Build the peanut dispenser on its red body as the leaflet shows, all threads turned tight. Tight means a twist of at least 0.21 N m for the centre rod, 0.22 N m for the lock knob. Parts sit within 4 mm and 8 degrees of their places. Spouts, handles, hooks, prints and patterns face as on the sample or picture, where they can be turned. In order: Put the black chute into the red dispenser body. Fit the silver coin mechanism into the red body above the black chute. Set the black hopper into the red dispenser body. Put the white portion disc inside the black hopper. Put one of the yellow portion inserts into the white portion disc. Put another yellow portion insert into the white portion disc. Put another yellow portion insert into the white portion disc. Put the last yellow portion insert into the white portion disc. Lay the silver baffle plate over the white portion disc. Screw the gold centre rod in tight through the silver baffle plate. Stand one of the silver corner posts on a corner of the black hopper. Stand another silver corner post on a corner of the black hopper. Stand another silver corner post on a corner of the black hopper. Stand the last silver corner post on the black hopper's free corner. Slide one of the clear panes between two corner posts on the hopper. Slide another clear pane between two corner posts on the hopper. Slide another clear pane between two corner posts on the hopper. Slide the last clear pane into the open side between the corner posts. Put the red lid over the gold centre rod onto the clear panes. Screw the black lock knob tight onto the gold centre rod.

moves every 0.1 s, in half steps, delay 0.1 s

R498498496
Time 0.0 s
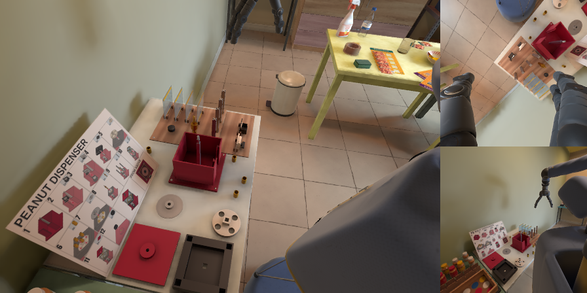C548 R539583455501600500411500455152t500408677i515590678m485590678e646493415

B499499504
B498497513
B496493527
R500498497 B493489540
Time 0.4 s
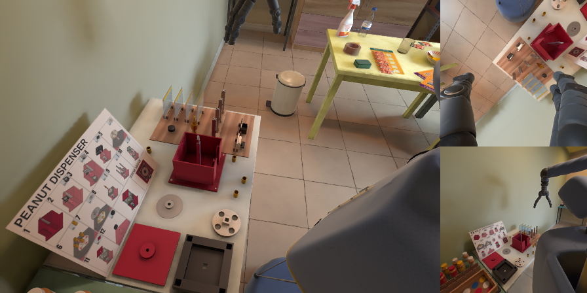C548 R536583452500600499412500453152t500408677i515590678m485590678e645493415

B491486551
B490484561
B489482569
B488481574
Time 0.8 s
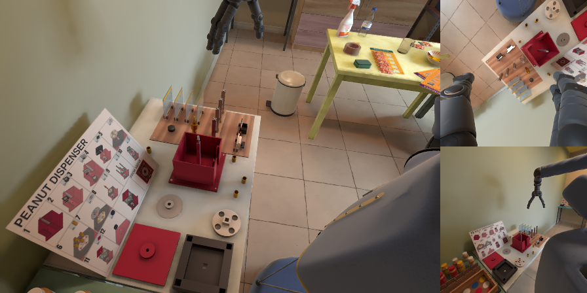C548 R520583437500600500420500439152t500408677i515590678m485590678e635493418

B487480576
B487480576
B488480573
B489482567
